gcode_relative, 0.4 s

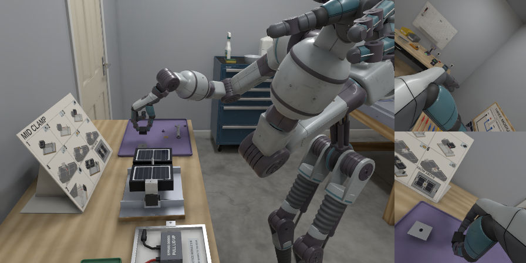R 670 -438 70, 1 3 -100, 93 -37 0, 12, tips 21 36 153, 23 81 154, 9 56 79. L 637 527 579, 97 7 -24, 7 -100 -1, 119, tips 21 14 152, 30 -130 154, 6 -130 154. Base. Camera 941 859 612, -36 -85 -39, -93 38 3

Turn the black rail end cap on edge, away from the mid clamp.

T1 G91 G1 X-5.1 Y-14.0 Z-3.9 A-15.1 B6.0 C-3.1 S0.0
